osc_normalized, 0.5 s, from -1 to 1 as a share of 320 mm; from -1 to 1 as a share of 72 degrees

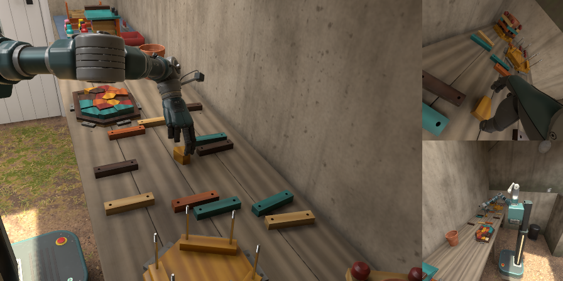R 518 -327 65, 0 0 -100, -5 -100 0, 77, tips 15 1 125, 23 93 125, 6 92 125, -10 41 66, -21 39 59. Base. Camera 143 -1131 625, 43 73 -52, 88 -48 5

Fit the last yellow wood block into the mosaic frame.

[0.000, 0.004, -0.001, 0.000, 0.000, 0.000, -0.60, 0.000, 0.000, 0.000, 0.000, 0.000, 0.000, 0.000, 0.000, 0.000, 0.000, 0.000, 0.000, 0.000, 0.000, 0.000, 0.000, 0.000, 0.000]
